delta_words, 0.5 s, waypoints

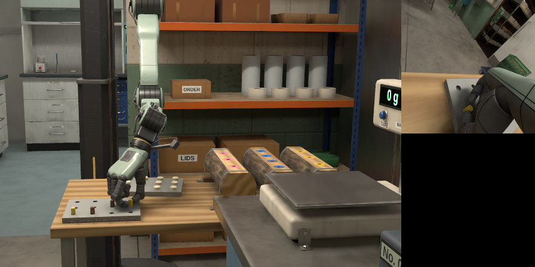R -202 484 1447, 0 100 0, -61 0 -80, 7, tips 22 37 129, 24 74 131, 8 52 89, -14 48 80. Base. Camera 1302, 0 18 98, 100 -1 0

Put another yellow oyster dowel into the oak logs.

R down 3 away 1 tipaway 0 close 7t500506500i501490500m500500500r500500500 B500500500
